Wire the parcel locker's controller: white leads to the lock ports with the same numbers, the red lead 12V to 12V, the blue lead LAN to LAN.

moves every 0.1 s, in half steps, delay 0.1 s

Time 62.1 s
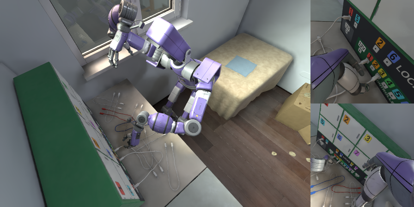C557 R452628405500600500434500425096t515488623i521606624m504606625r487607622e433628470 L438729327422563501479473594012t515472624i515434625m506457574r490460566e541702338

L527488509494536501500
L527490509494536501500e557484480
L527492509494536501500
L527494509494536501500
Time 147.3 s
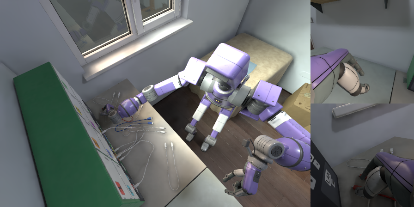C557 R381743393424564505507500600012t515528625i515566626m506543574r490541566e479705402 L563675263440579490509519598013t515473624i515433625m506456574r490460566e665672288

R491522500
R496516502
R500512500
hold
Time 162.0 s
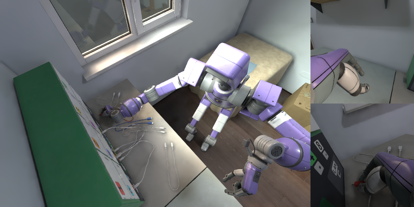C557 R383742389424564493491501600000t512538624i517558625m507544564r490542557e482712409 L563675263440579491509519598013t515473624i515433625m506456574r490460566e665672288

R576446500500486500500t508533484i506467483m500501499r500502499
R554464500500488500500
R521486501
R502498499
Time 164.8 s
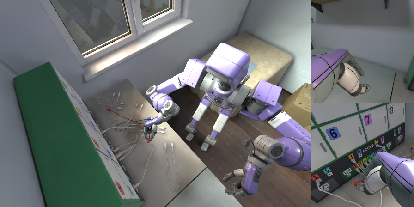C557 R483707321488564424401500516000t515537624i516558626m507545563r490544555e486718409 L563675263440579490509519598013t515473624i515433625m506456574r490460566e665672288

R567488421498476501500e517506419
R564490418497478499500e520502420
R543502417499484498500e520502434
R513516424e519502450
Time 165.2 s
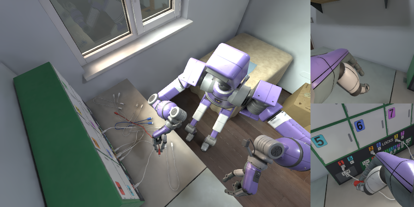C557 R496705304500564423400500501000t515537624i516558626m507545563r490544555e490719392 L563675263440579490509519598013t515473624i515433625m506456574r490460566e665672288

R472530454499510494500e514508479
R440538488499526489500e507510501
R433536509498534487500t504534483e505510506
R437532514497538486500e507510501
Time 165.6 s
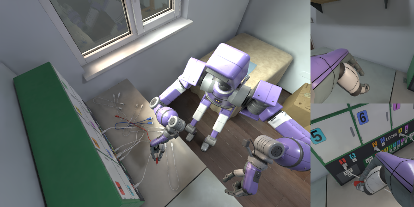C557 R487712298493564423401506515000t515537624i516558626m507545563r490544555e492720390 L563675263440579490509519598013t515473624i515433625m506456574r490460566e665672288

R445528515497538486500
R450524512498536487500
R452524511496536488500
R454524510496538488500
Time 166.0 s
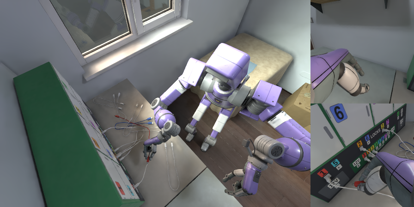C557 R476717300481564425408515537000t512538624i516558626m507545563r490544555e493722389 L563675263440579490509519598013t515473624i515433625m506456574r490460566e665672288

R454526507495536489500
R452526507495536489500
R451530505493536490500e510500484
R452532502493536490500e509498482
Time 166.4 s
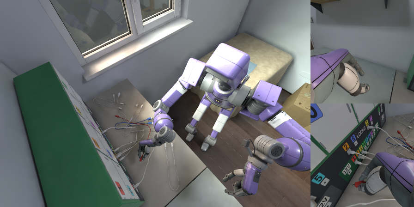C557 R464723302465563431425526561000t510538624i516558626m507545563r490544555e497723385 L563675263440579490509519598013t515473624i515433625m506456574r490460566e665672288

R447538498491536491500e511498477
R443544493491536491500
R445548485495528494500
R449548479495520496500
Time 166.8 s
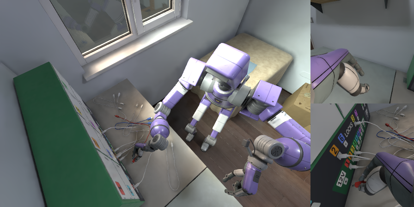C557 R454731302454562437442533575000t510538624i516558626m507545563r490544555e499723381 L563675263440579490509519598013t515473624i515433625m506456574r490460566e665672288

R463538481
R477528485
R487512493
R496504497
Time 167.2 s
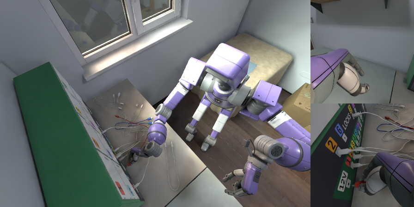C557 R446739298451562439447535578000t510538624i516558626m507545563r490544555e500722376 L563675263440579490509519598013t515473624i515433625m506456574r490460566e665672288

hold
hold
R499500498493508495500
R499500498487516488500
R498500496486520487500
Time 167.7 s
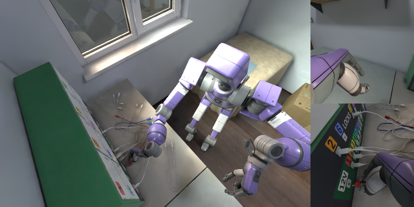C557 R446739298450561439449537578000t510538624i516558626m507545563r490544555e501722376 L563675263440579490509519598013t515473624i515433625m506456574r490460566e665672288

R498500496488520486500
R498500496488520486500e519496475
R499500498486520487500
hold
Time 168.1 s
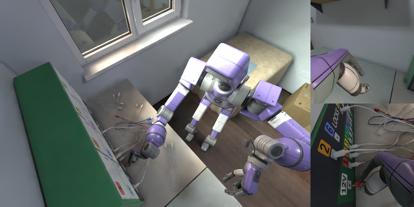C557 R446739297448561440465549580000t510538624i516558626m507545563r490544555e503720371 L563675263440579490509519598013t515473624i515433625m506456574r490460566e665672288

hold
hold
R497498499
R496498500503496501500
R495498498
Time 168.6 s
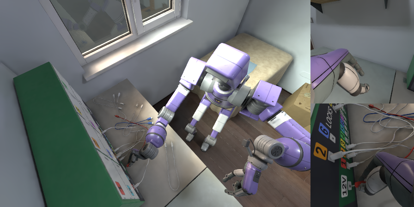C557 R445739297447560441471553580000t510538624i516558626m507545563r490544555e504720370 L563675263440579490509519598013t515473624i515433625m506456574r490460566e665672288

R496500497
R496500497
R496502497
R495502496
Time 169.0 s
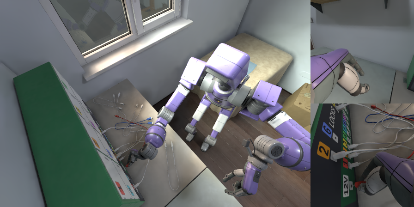C557 R444739297448561440469552580000t510538624i516558626m507545563r490544555e504719369 L563675263440579490509519598013t515473624i515433625m506456574r490460566e665672288

R495502496
R495500496
R494498496
hold
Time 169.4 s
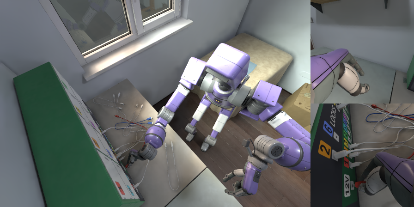C557 R444739296448561441470552580000t509538623i516558626m507545563r490544555e504718369 L563675263440579490509519598013t515473624i515433625m506456574r490460566e665672288

R496500497
hold
hold
R495500496
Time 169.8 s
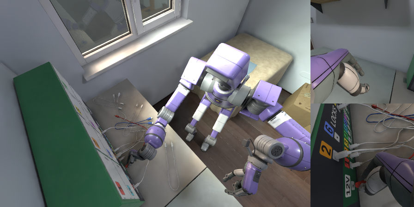C557 R443739296448561441470552580000t508539623i516558626m507545563r490544556e504718369 L563675263440579490509519598013t515473624i515433625m506456574r490460566e665672288

hold
R495500494
hold
hold
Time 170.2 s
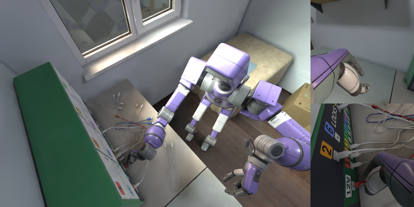C557 R443739296448561441470552580000t508539623i516558626m507545563r490544556e504718368 L563675263440579490509519598013t515473624i515433625m506456574r490460566e665672288

hold
R498500492
R498500487
R497500486
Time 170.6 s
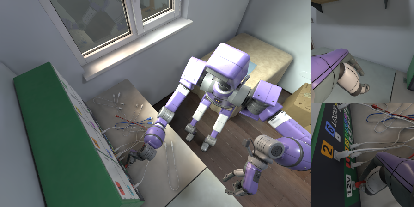C557 R443739295447561441470552580000t508539623i516558626m507545563r490544556e504717368 L563675263440579490509519598013t515473624i515433625m506456574r490460566e665672288

R495500485
R492498484
R492498484
hold
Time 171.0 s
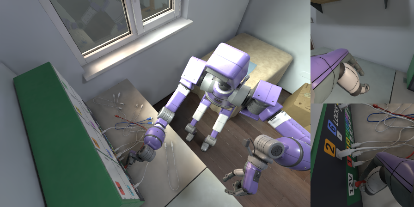C557 R442738294447561441470551580000t508539623i516558626m507545563r490544556e504716367 L563675263440579490509519598013t515473624i515433625m506456574r490460566e665672288

hold
hold
R495500496t510528487i506469484m500500501r500499501
R496502502t508513495i503483493m500498503r500498504
Rt507495500i500501498m500499506r500498507
